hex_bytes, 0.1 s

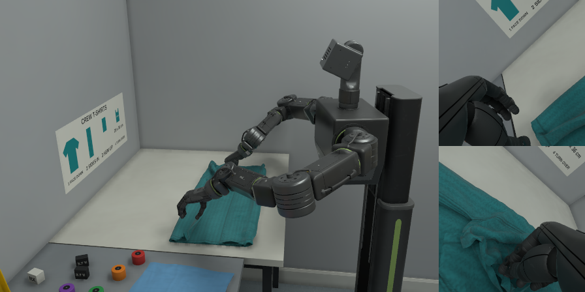R 37 735 1655, 0 100 0, -91 0 42, 0, tips 11 41 104, 18 38 104, 3 43 108, -10 38 102, -23 40 92. L -109 674 1215, -24 97 4, 95 25 -16, 30, tips 13 -18 104, 18 -60 106, 3 -61 105, -11 -61 103, -23 -63 92. Base. Camera 775, -1 34 94, 100 3 0

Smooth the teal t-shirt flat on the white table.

7F17E47FD82B8047E3FFF800800800800800800800800800800800800800800800800800800800800800A13800800800800800800800800800800800800800800800800800800
